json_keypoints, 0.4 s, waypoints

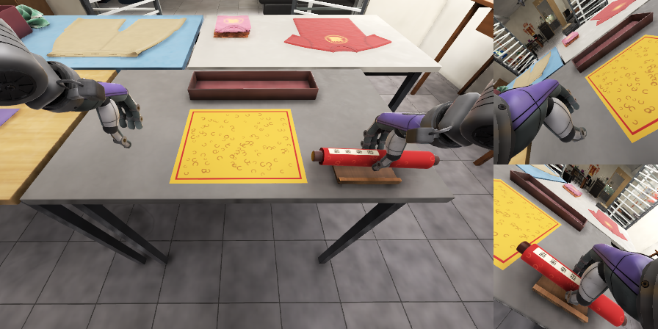R 473 -274 61, 0 0 -100, 100 3 0, 33, tips 16 21 124, 21 69 125, 4 69 125, -13 67 122. L 500 242 104, 0 0 -100, -100 0 0, 40, tips 15 -20 124, 21 -74 125, 4 -75 125, -12 -75 122. Base. Camera 191 0 389, 62 0 -79, 0 -100 0
{"right": {"points": [473.2, -274.4, 180.5, 447.1, -274.7, 60.5, 499.8, -273.3, 60.6], "thumb": [15.6, 20.9, 124.4], "index": [20.5, 68.7, 125.4], "middle": [3.8, 68.5, 125.2], "ring": [-12.8, 67.3, 121.5]}, "left": {"points": [500.2, 241.7, 224.2, 470.2, 241.7, 104.2, 530.1, 241.7, 104.2], "thumb": [15.3, -19.6, 124.1], "index": [20.9, -74.5, 125.5], "middle": [4.2, -74.6, 125.1], "ring": [-12.4, -75.3, 121.7]}, "base": [0.0, 0.0, 0.000]}

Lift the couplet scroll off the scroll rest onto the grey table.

{"right": {"points": [496.0, -207.4, 206.4, 477.3, -208.0, 86.4, 515.1, -206.8, 86.4], "thumb": [15.9, 38.9, 120.5], "index": [20.3, 58.4, 122.7], "middle": [4.0, 64.2, 123.9], "ring": [-12.5, 64.4, 121.0]}, "left": {"points": [500.2, 241.8, 224.1, 470.1, 241.8, 104.1, 530.4, 241.8, 104.1], "thumb": [15.4, -19.3, 124.1], "index": [20.9, -75.1, 125.5], "middle": [4.1, -74.5, 125.2], "ring": [-12.4, -75.4, 121.6]}, "base": [0.1, -0.2, 0.000]}
